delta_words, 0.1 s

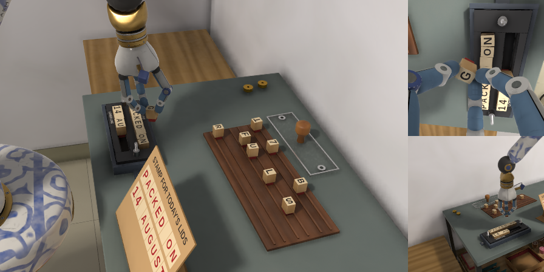R -111 591 879, 11 99 -3, -96 11 24, 16, tips 0 -30 147, 7 3 147, -9 4 147. Base. Camera 1499, 2 61 80, 100 -3 0

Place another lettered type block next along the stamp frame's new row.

R left 34 down 4 near 2 ccw 18 tipright 1 close 15t500505499i499496499m500498499 B500500500
